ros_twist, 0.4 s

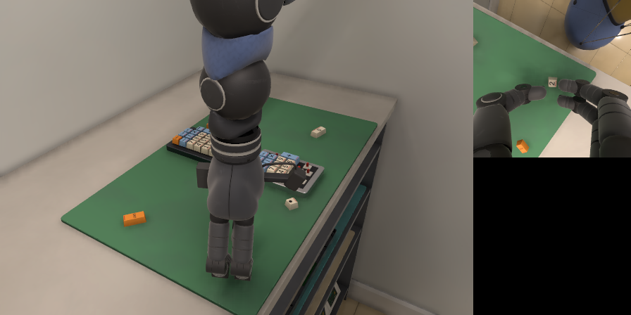R 539 64 29, 0 0 -100, -78 62 0, 18, tips 0 -21 158, 15 19 160, -15 20 160. Base. Camera 194 257 458, 73 -41 -55, -49 -87 -1

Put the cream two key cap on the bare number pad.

twist: {linear: {x: 0.001, y: 0.001, z: -0.025}, angular: {x: 0.00, y: 0.00, z: 0.00}}
gripper: {position: 0.016}
thumb: {thumb_x: 0.000, thumb_y: 0.003, thumb_z: 0.001}
index: {index_x: 0.000, index_y: -0.003, index_z: 0.000}
middle: {middle_x: 0.000, middle_y: -0.003, middle_z: 0.001}
cmd_vel: {linear: {x: 0.000, y: 0.000}, angular: {z: 0.000}}
